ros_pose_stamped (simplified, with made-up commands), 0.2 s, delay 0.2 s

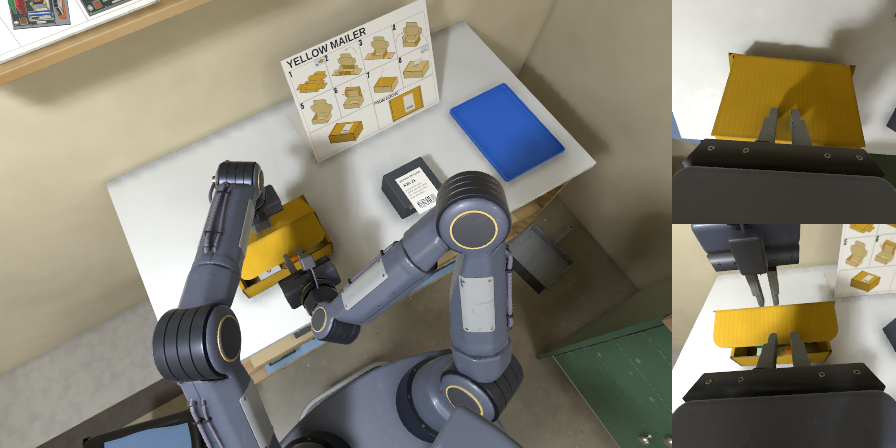R 454 -24 191, 85 1 -53, 1 -100 0, 18. L 562 5 176, 4 0 -100, 0 -100 0, 18. Base. Camera 125 23 1078, 36 -17 -92, -49 -87 -3
right_pose: {position: {x: 0.4542, y: -0.0242, z: 0.1910}, orientation: {x: -0.874, y: -0.004, z: -0.485, w: 0.002}}
right_gripper: {position: 0.0183}
left_pose: {position: {x: 0.5621, y: 0.0046, z: 0.1763}, orientation: {x: -1.000, y: -0.002, z: -0.019, w: 0.001}}
left_gripper: {position: 0.0183}
base: {forward: 0.0000, left: 0.0000, turn_left: 0.000}

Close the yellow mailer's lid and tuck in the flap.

right_pose: {position: {x: 0.4738, y: -0.0239, z: 0.1538}, orientation: {x: -0.875, y: -0.004, z: -0.485, w: 0.002}}
left_pose: {position: {x: 0.5565, y: 0.0057, z: 0.1676}, orientation: {x: -1.000, y: -0.002, z: -0.018, w: 0.001}}
base: {forward: 0.0001, left: -0.0001, turn_left: 0.000}
